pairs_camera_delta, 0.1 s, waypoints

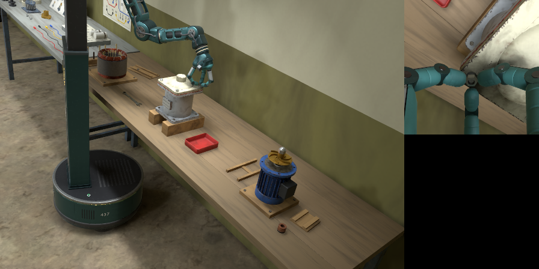R -10 -232 1879, -13 85 50, -74 -42 52, 17, tips 0 -17 136, 15 9 136, -15 9 137. Base. Camera 986, 13 -85 -51

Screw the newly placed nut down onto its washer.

position x=+0 y=+0 z=+0 rotation rx=-4.3 ry=+30.2 rz=+18.3 grip=-12 thumb thumb_x=+0 thumb_y=+2 thumb_z=+0 index index_x=-6 index_y=-3 index_z=+0 middle middle_x=+8 middle_y=-5 middle_z=+0 | base forward=+0 left=+0 turn_left=+0.0
